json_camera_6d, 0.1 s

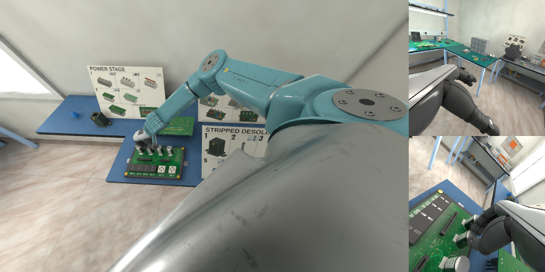R -281 51 679, 0 56 83, -99 -13 8, 14, tips 15 33 123, 21 61 124, 4 62 124. L -478 147 219, -60 -3 80, 62 -65 44, 96, tips 15 12 123, 21 -106 124, 4 -106 125. Base. Head -44 56. Camera 1448, 0 -56 -83
{"right": {"position": [-0.281, 0.051, 0.679], "rotation": [-0.149, 0.819, -0.554, -0.989, -0.125, 0.081], "gripper": 0.014, "thumb": [0.015, 0.033, 0.123], "index": [0.021, 0.061, 0.124], "middle": [0.004, 0.062, 0.124]}, "left": {"position": [-0.478, 0.147, 0.219], "rotation": [-0.507, -0.755, -0.415, 0.615, -0.655, 0.439], "gripper": 0.096, "thumb": [0.015, 0.012, 0.123], "index": [0.021, -0.106, 0.124], "middle": [0.004, -0.106, 0.125]}, "base": [0.000, 0.000, 0.000], "head": [-0.762, 0.979]}

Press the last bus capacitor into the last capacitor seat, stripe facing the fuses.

{"right": {"position": [-0.280, 0.058, 0.690], "rotation": [-0.148, 0.819, -0.554, -0.989, -0.121, 0.085], "gripper": 0.000, "thumb": [0.017, 0.053, 0.116], "index": [0.021, 0.052, 0.121], "middle": [0.004, 0.057, 0.122]}, "left": {"position": [-0.480, 0.146, 0.220], "rotation": [-0.509, -0.755, -0.413, 0.616, -0.654, 0.439], "gripper": 0.096, "thumb": [0.015, 0.012, 0.123], "index": [0.021, -0.106, 0.124], "middle": [0.004, -0.106, 0.125]}, "base": [0.000, 0.000, 0.000], "head": [-0.762, 0.979]}
